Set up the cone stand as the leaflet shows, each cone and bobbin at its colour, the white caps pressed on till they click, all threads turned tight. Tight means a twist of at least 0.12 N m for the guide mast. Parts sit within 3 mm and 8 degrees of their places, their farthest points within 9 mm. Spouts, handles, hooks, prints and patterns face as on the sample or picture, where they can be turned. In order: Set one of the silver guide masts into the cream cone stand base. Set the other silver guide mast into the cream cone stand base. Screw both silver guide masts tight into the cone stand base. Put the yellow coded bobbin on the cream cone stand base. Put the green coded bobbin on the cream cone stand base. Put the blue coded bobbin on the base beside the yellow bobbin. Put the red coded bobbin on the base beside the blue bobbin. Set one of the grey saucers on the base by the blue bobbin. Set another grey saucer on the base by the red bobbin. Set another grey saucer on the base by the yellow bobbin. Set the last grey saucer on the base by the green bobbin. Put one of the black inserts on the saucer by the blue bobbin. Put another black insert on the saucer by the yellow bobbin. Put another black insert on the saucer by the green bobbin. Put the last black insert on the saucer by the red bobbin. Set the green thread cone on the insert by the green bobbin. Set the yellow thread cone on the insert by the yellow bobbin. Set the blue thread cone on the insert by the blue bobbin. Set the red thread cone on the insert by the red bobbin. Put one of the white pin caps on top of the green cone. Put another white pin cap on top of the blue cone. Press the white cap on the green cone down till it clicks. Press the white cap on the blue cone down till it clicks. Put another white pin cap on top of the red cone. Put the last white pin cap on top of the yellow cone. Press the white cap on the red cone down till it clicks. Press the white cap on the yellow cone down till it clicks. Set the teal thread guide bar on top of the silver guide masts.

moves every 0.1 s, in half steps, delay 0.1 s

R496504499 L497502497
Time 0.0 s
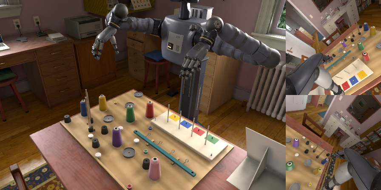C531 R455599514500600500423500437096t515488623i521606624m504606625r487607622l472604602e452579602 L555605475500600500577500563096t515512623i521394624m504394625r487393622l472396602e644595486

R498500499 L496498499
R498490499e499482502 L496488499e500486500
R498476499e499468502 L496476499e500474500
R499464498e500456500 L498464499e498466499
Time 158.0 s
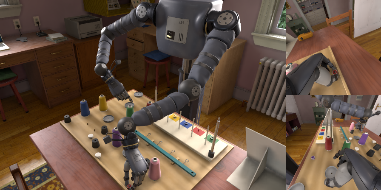C531 R479666521552583521538500408048t515503624i515590625m507543574r490540566l479539560e445598605 L487678382475594477432500574004t515467624i516439625m506456571r490460563l479461557e550616452

R520510544500486500500 L500442500500504500500t502491498i501507498m500500497l500500498
R529514565500478500500 L500416500500508500500t502494499i501504499m500500497r500500497l500500498e533506481
R537518580500472500500 L500402500500518500500t502493498m500500497l500500498
R540520583500468500500 L502398499500528500500t502492498i501507498m500500497r500499498l500499498
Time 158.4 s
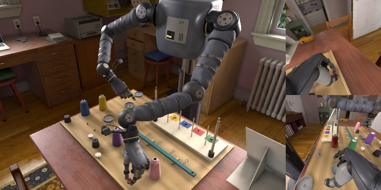C531 R483667530550583526547500411048t515503624i515590625m507543574r490540566l479539560e445596608 L487667382474594477434500576005t515467625i516438625m507456568r490460560l479460554e555618450

R537520580500468500500 L504402501500532500500t501491497i501509497m500500497r500499498
R533516572500472500500 L507410506500534500500t501490497i501510497m500499498l500499499
R524512553500482500500 L519428527500536500500t501489497i501511497m500499498r499499498l500499499
R514508531500492500500 L536446546500536500500t502487496i502512496l500499499e569516485
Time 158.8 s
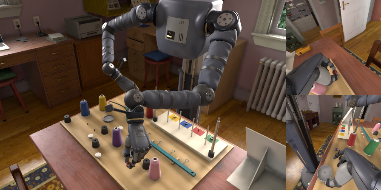C531 R490671547542583536565500424048t515503624i515590625m507543574r490540566l479539560e446592613 L488646383470594483453500588004t515466624i516438625m507456564r490459558l479459552e564619445

R506504514 L550466563502536501500t502489497i502511497l500499499
L555480573502538501500t502488496i502512496r500499499
L558494578500538500500
L558500578500538500500e593516509
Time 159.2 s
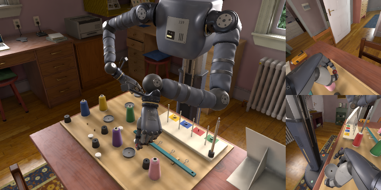C531 R492672551541583537568500426048t515503624i515590625m507543574r490540566l479539560e446590614 L497636396466594492479500598005t515466624i516438625m507455563r490458556l478458551e581624444

L556504577502538501500e593508509
L558504578502538501500e593502511
L561504577502536501500e595496512
L564506573501536498500
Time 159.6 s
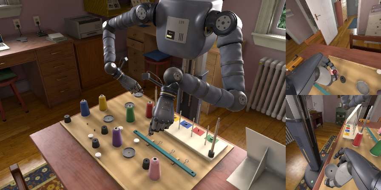C531 R492672551541583537568500426048t515503624i515590625m507543574r490540566l479539560e446590614 L509636413466594502507501600004t515466624i516438625m507455563r490457556l478458551e601626447

L571508563501538498500
L577510550502538501500
L582512520502536501500
L583514494502536501500
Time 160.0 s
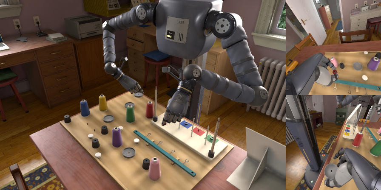C531 R492672551541583537568500426048t515503624i515590625m507543574r490540566l479539560e446590614 L524637428468594511534501594004t515466624i516438625m507455563r490457556l478458551e625621450

L581516474502534501500t502492498i501508498
L576514470500532500500t502495499i500505499e599364482
L566510488500528500500i500506498m500500501r500500501l501501501e575364481
L552506514500526500500t501493498i500508497e552380486
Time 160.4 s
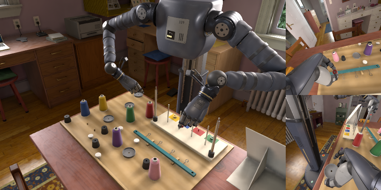C531 R492672551541583537568500426048t515503624i515590625m507543574r490540566l479539560e446590614 L542640425472594519556500583005t515466624i516438626m507455563r490457556l478458551e650598449

L545506530502524501500t501495498i501506498e541422510
L546506547502526501500m500500501r500500501e541468544
L551506565500532500500t501494499m500500502l500500501e546504576
R502502501 L552506576500536500500e543522592
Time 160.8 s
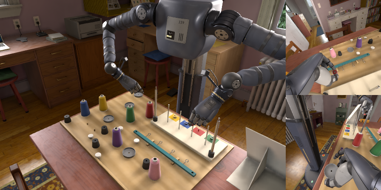C531 R492672551541583537568500426048t515503624i515590625m507543574r490540566l479539560e446590614 L553640431476594525571500570006t516467624i516438625m507455564r490458557l479459552e660581452

L551510582500536500500t501492498i501507498m500500501e535528598
L547520581500538500500t501491498i501508498m500500499r500500499l500500499e525532597
L544532576500538500500t501490497i501509497m500500498e516532593
L534550560500536500500t501489497i502511497r500499498e502536570
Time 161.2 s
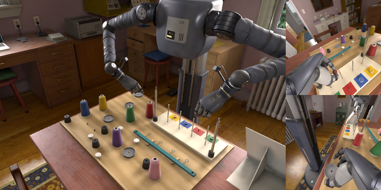C531 R492672551541583537568500426048t515503624i515590625m507543574r490540566l479539560e446590614 L564642448483594530587500549005t516467624i516438625m507455565r490458558l478459553e667587473

L521568540498532499500t501490497i502510497e489544543
L509584519500526500500t501493498i501507498m500500499l500499499e481544513
L503592505501520498500t500494498i500506498e478538489
L500578500501512498500m500500501r500501501l501500501
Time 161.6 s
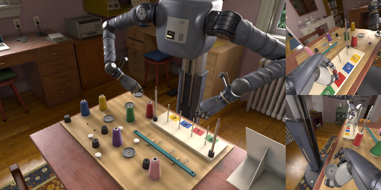C531 R492672552541583537568500426048t515503624i515590625m507543574r490540566l479539560e446590614 L569655458490594533596501528005t515466624i516438625m507455563r490457556l478458551e666596483

L501554498500506500500t501492498i501508498l501501501
L500530500
Lt501495499i501505499
Lm500500501
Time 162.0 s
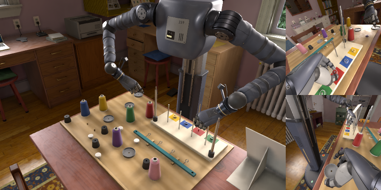C531 R492672551541583537568500426048t515503624i515590625m507543574r490540566l479539560e446590614 L569668458492594534598500522005t515466624i516438625m507455564r490458557l478459552e663600481

Lr500500501l500500501
Lm500500501
hold
R500506500
R500518500 L500506500
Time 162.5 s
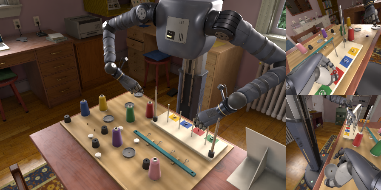C531 R492672551541583537568500426048t515503624i515590625m507543574r490540566l479539560e446590614 L569668458492594534598500522005t515467624i516438625m507456565r490458558l478459553e663601481

R502528501 L500510500499500498500
R502530501 L501514498
R500528500t500505500i500495500 L499514498
R500520500 L498516499
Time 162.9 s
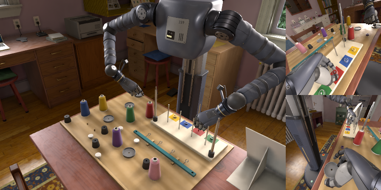C531 R492676551541583537568500426048t515503624i515590625m507543574r490540566l479539560e447593613 L569669458493594533598499522005t515467624i516438625m507456565r490458558l478459553e663601481

R500512500i500495500 L500516500
R500506500t500504500i500495500 L502518501
Rt500504500i500495500 L500518500
Ri500495500 L500514500
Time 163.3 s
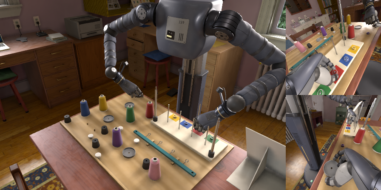C531 R492679551541583538568500426041t515508624i515584625m507543574r490540566l479539560e448595613 L569672457493594533598499522005t515467624i516438625m507456565r490458558l478459553e662603481

Rt499504500i500495500 L500510500t500496499i500504499
Rt499500500i500499500 L500508500t500499500i500501500
Rt499506500i500495500l500500499 Lt500501500i500499500
Rt500511499i501490499m500500497r500500497l500500497 Lt500503500i500498500
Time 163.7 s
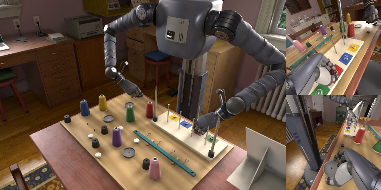C531 R492679551541583538568500426038t516509624i515580625m507543574r490540566l479539560e448595613 L569674457493594533598499522006t515467625i515437625m507456565r490458558l478459553e661604481

Rt500514499i501487498 Lt500504500i500497500
Rm500500497r500500497l501500497 Lt500508500i500495500m500500501r500500501l500500501
Rt500515499i501486498m500500497r500500497l501501497 Lt500511500i500492500m500502503r500500503l501502503
Rm500500497 Lt499510500i499492500m500500506r500500504
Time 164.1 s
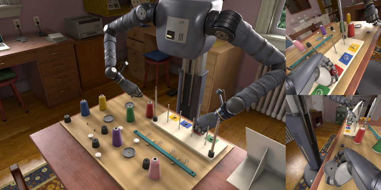C531 R492679551541583537568500426036t516510624i515579625m507544571r490540563l479539557e448595613 L569674457493594533598499522010t516470624i516434625m507455565r490458558l478459553e661604481

Rm500500497r500500497l500500498 Lt499508500i499493500m499500506l500500502
R500498500m500500497r500500497l500500498 L500498500i499495500m499500505l500500502
R500486500e498480499 L500486500t500499500r500500502l500501502e500482500
R500470500m500500497r499501498l500501498e498464499 L500470500t500496500i500502500m500500502l501501503e500466500
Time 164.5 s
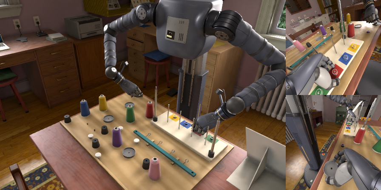C531 R492678551541583538568500426036t516510625i515578625m507544567r491540559l479539554e448595613 L569674458493594533598499522025t515480624i515426625m506456572r490458562l478460556e661603481

R500458500e498452501 L500458500i500505500r500500502l500500502e501456498
R500452500e495450503 L500452500r500501501e503452497
R500454500m500501498r500501499l500501499e498452501 L500454500r500501501l500500501e502454499
R500460500e500456500 L500462500e500458500
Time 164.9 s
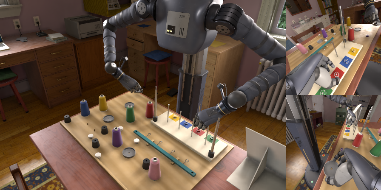C531 R492670551541583537568500426036t515510625i515578625m507544564r490541557l479540552e447586613 L569665458493594533598499522019t515477624i515429625m506457574r490458565l478461559e662595481

R500462500e500456500 L500462500r500501501e500458500
R500460500r500501499e498456499 L500460500e501456498
R500462500e498458499 L500462500e501458498
R500464500e500458500 L500464500e501460498
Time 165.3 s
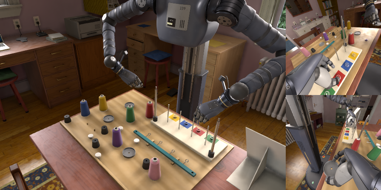C531 R492660551541583537568500426036t515510625i515579625m507545562r490542557l478541551e447577613 L569656457493594533598499522019t515477624i515429625m506457574r490460566l479461560e662586481

R500466500e500460500 L500466500e500460500
R500470500e501462498 L500470500e498462499
R500480500e503472497 L500480500e498470501
hold
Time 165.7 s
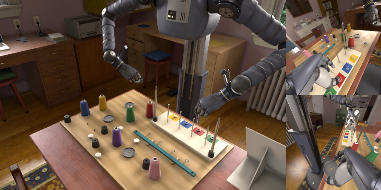C531 R492652551541583537568500426036t515510625i515578625m507545562r490542556l478541551e448569613 L569648458493594533598499522019t515477624i515429625m506457574r490460566l479461560e661578481

hold
hold
hold
hold
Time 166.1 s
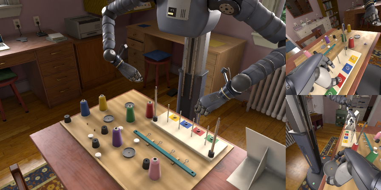C531 R492651551541583537568500426036t515510625i515578625m507545562r490542556l478541551e448568612 L569647457493594533598499522019t515477624i515429625m506457574r490460566l479461560e661576482

Rt501516498i502486498r500501500l500501500 L500502500e507478471
Le512454439
Le509440421
Ri501485498 Le503440420
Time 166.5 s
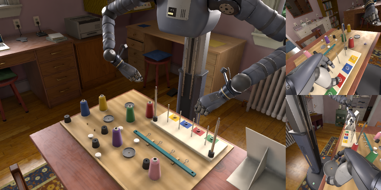C531 R492651551541583537568500426036t516511624i516579625m507545562r490543556l478542551e448568613 L569647458493594533598499522019t515477624i515429625m506457574r490460566l479461560e662572475

Le494442421
Le491444426
Le483448430
Le479456437
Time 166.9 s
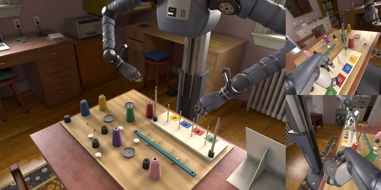C531 R492651551541583537568500426036t516511624i515579625m507545562r490543556l478542551e448568612 L569647457493594533598499522019t515477624i515429625m506457574r490460566l479461560e662560459

Le480462448
Le480468456
Le482472463
Le484476470
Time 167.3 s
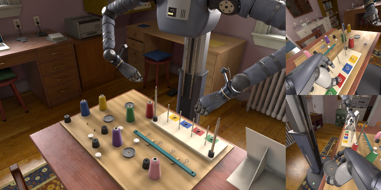C531 R492651551541583537568500426036t516511624i515579625m507545562r490543556l478542551e448568613 L569647457493594533598499522019t515477624i515429625m506457574r490460566l479461560e658553448

Le487480475
Le488480478
hold
Le490486484
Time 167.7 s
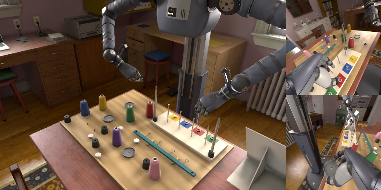C531 R492651551541583537568500426036t516511624i515579625m507545562r490543556l478542551e448568613 L569647457493594533598499522019t515477624i515429625m506457574r490460566l479461560e655549443

hold
Le490486484
hold
Le491490489
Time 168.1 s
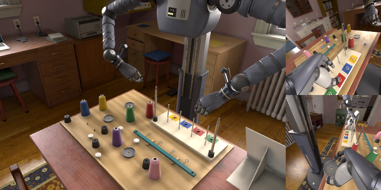C531 R492651551541583537568500426036t516511624i515579625m507545562r490543556l478542551e448568613 L569647457493594533598500522019t515477624i515429625m506457574r490460566l479461560e653547440

Lt500502500i500498500
R500492500 L496502507t500511500i500490500
R502478499 L491504524t500519500i500482500e503510505
R510462482 L481506542502498501500t500517500i500484500
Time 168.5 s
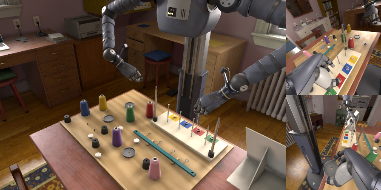C531 R492650551541583537568500426036t516511624i515579625m507545562r490543556l478542551e448567613 L568647459493594533598499522028t515483624i515423626m506456574r490460566l479461560e652547439

R522454463 L472508558502496501500
R531450445 L466510573504494501500
R540446430 L461512582504490501500
R545444420 L458514592506486502500
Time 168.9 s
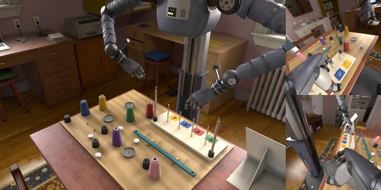C531 R498639542541583537568500426036t516511624i515579625m507545562r490543556l478542551e446567611 L562648472491593535597499525049t515497624i515410625m506456574r490460566l479461560e654557445

R548444416 L457512596506484502500
R551446415 L453512594506486502500
R551450413 L450514591505486504500
R550456409 L444514590505486504500
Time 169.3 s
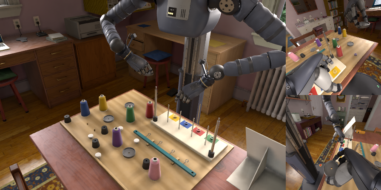C531 R508627524541583538568500426036t516511624i515579625m507545562r490543556l478542551e446578599 L552651492486591538593499536049t515497624i515410625m506456574r490460566l479461560e655576463

R553466405 L436514583506486502500
R554476403 L424514571506486502500
R554490403 L415514560505486504500
R556502402500500500500 L408514550507486504500e431560577
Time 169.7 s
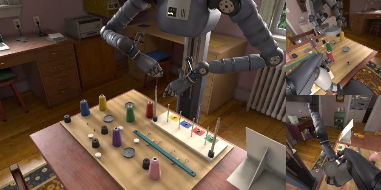C531 R520620504541583538568500426036t516511624i515579625m507545562r490543556l478542551e449589577 L537653509480590540589499546049t515497624i515410625m506456574r490460566l479461560e648593487

R556514402 L402514535507486504500
R554524403 L397514523505486504500
R553530405 L397514517505486504500
R553538407 L395514515505486506500
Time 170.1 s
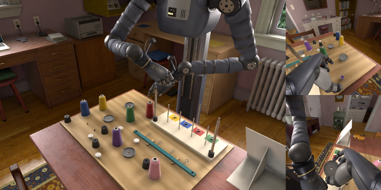C531 R532623483541583539568500427036t516511624i515579625m507545562r490543556l478542551e458596554 L515656516473587541584499555049t515497624i515410625m506456574r490460566l479461560e631605502

R552546409 L396516513505486506500
R546554418 L398520511505486504500
R533562439 L400526512505486504500e405514530
R520564462 L413536512503486503500e416512502
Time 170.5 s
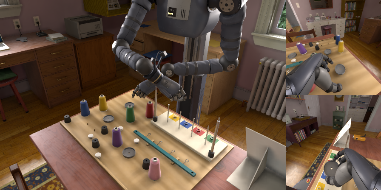C531 R543633465541583539568500427036t516511624i515579625m507545562r490543556l478542551e471598536 L493659519467584542578499563049t515497624i515410625m506456574r490460566l479461560e611610513

R509556484 L439548509503490503500e437510481
R501540496 L465554504e460508473
R499520502 L487546500499498502500e479506473
Rt502516498 L498532499e492504479
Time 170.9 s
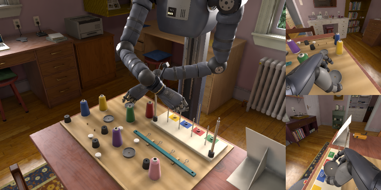C531 R544643462541583538568500427036t516511624i515579625m507545562r490543556l478542551e477600532 L480669520463583542574500567049t515497624i515410625m506456574r490460566l479461560e596613510

L502518499e498502487
R500502500
hold
hold
R500506500 L500514500e497502491
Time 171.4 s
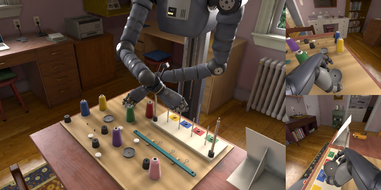C531 R544643462541583538568500426036t517511624i515579625m507545562r490543556l478542551e477600533 L481672520462583541574500568049t515497624i515410625m506456574r490460566l479461560e595613507

R500510500 L500526500e493504481
R502514499 L500532500e491504483
R502514499498500499500 L500530500t500496500i500504500e491502489
R500516500 L500520500t500495500
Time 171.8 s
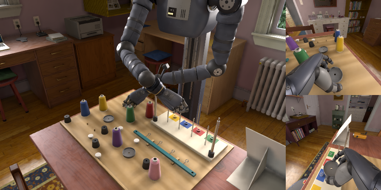C531 R545645462541583538568500426036t517511624i515579625m507545562r490543556l478542551e477600533 L481676520462583541574500568049t515497624i515410625m506456574r490460566l479461560e593614505

R500520500 L499512502t500495500i500505500
R500532500 Lt500495500i500505500
R500548500 Lt500496500i500505500
R500568500t499515499 Lt500496500i500505500
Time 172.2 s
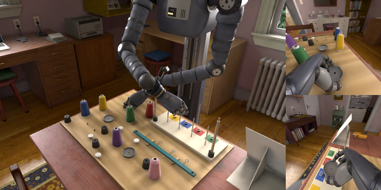C531 R545649462541583537568499426036t517511624i515579625m507545562r490543556l478542551e479601533 L480679520462583541574500568041t515492624i515416625m506456574r490460566l479461560e592614504

R500580500 Lt500496500i500505500
R500586500e527502485 L500504500t499499500i500501500
R500580500e520494477 Lt500494500i501506500m500500499r500500499l500500499
R498562499e513492477 Lt500488499i501511499m500500497r500500497l501500497
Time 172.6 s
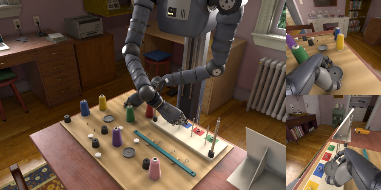C531 R545665462542583537568499427036t515511624i515579625m507545562r490543556l478542551e485602531 L480679520462583541574500568038t516490624i515419626m506456574r490460566l479461560e592614504

R498540499t501512499i501489499e509494484 Lt500485499i501514498
R500522500t500504500i500496500e503496490 Lm500500497r500500497l501499497
R500512500t500499500i500501500e495496494 Lt500483498i501515498m500500497r500500497l501499497
Rt500498500i500502500 Lt500484498m500500497
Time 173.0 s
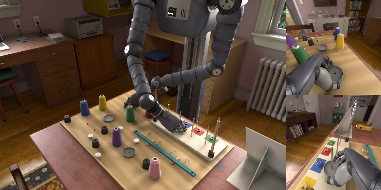C531 R545674462541583537568499427036t515511624i515580625m507545562r490543556l478542551e488601527 L481679520462583541574500568036t516489624i515421625m506456571r490460563l479461557e592614504

Rt500497500i500503500 Lm500500497r500500497l500500498
Rt499495500i500504500
Rt499491500i500508500m500499505r500498503l501498502 Lm500500497r499499497l500500498
Rt499491500m500499506r500499503l500499503
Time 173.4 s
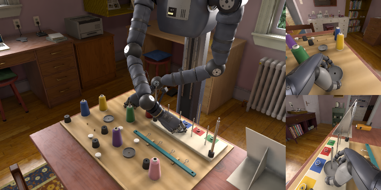C531 R545674462541583537568499426041t516508625i515583625m507545562r490543556l478542551e487600527 L481679520462583541574500568036t516489624i515421625m506456567r491460559l479460554e592614504

Rm500500506r500498506l500499504 Lm500500497l500499498
R499494498t499497499m500500506r500499505l500499503 L500494500
R497480497m499500506r500500504l501497504e473490500 L500482500m500499498r500499499l500499499
R485464487t500503500r500500502l501499504e457482496 L502458501502498501500
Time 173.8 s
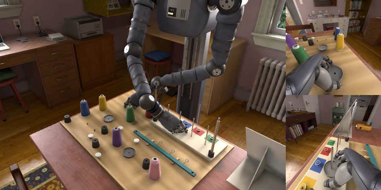C531 R545674462541583537568499426052t515499624i515590625m507544570r490541562l478540555e487600527 L481678520462583541574500568036t516489624i515421625m506456564r490459557l479459552e592614504

R468452474499504502500t500504500m500500502r500500502l501499502e454478493 L504436499502496501500
R447446476498510501500l500500501 L523426494500492500500r500499499l500499499
R429446491497514503500r500500502l500500501 L547430489500486500500
R416450510496518505500 L573444486500482500500e582486525
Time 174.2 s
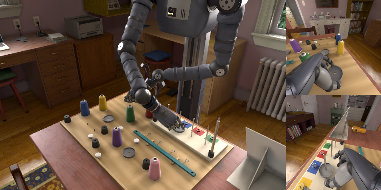C531 R538664457542584535565499424049t515503624i515590625m506544574r490541565l479539559e477597527 L483666519461583540571500570036t515489624i515421625m506455563r490458556l478459551e598614504

R411452526496520505500 L589458483500478500500e594478528
R406456535496522505500e425486578 L598470479500476500500e601468532
R406458536496522505500 L603478477500476500500e601460532
R406466541498522506500 L606484475500478500500
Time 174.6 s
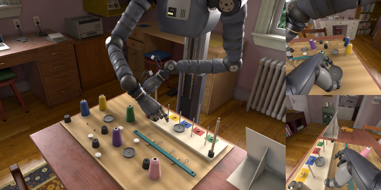C531 R519653461542587526553499415048t515503624i515590625m506544574r490541566l479539559e460594540 L500655516455583534560500580036t515489624i515421625m506455563r490458556l478458551e617609510

R406474543498520506500 L604486475500478500500
R404488542498520506500 L601486470500476500500
R401500544498522506500 L597484460498476499500e582436520
R401514544498522508500 L592484450498476499500e574440505
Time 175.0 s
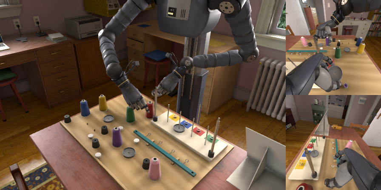C531 R499647469542589517539499408048t515503624i515590625m506544574r490541566l479539559e449589558 L522651510450583526546499589036t515488624i515421625m506455563r490458556l478458551e637598517

R404526542498520508500 L583484437500478500500
R407540539500520506500 L572484426500478500500
R409548538500522506500 L561482416500476500500
R413554539498522508500 L550484410500476500500e530474476
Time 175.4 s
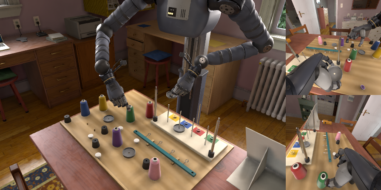C531 R478652478539591510524500403048t515503624i515590625m506544574r490541566l479539559e445585571 L540647497447583517530500595036t515488624i515421625m506455563r490458556l478458551e651586516

R413558539498522508500 L541486406500476500500e523484465
R421558535500518506500 L535486404498476499500e517490463
R431558527500514506500 L532484401498476499500
R453552519501508504500 L530486400500478500500
